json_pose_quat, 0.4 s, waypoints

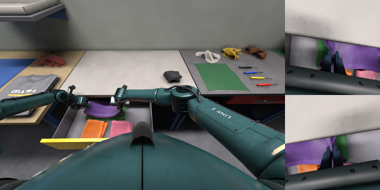R 502 157 723, 31 24 -92, 8 -97 -23, 6. L 499 370 725, 32 -24 -92, -7 -97 23, 8. Base. Head 0 50. Camera 106 0 1308, 64 0 -77, 0 -100 0
{"right": {"position": [0.502, 0.157, 0.723], "rotation": [0.120, -0.979, -0.020, -0.162], "gripper": 0.006}, "left": {"position": [0.499, 0.370, 0.725], "rotation": [0.120, 0.979, -0.015, 0.166], "gripper": 0.008}, "base": [0.000, 0.000, 0.000], "head": [-0.001, 0.872]}

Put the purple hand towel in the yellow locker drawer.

{"right": {"position": [0.502, 0.154, 0.709], "rotation": [0.116, -0.980, -0.018, -0.162], "gripper": 0.005}, "left": {"position": [0.499, 0.373, 0.712], "rotation": [0.115, 0.979, -0.012, 0.166], "gripper": 0.004}}
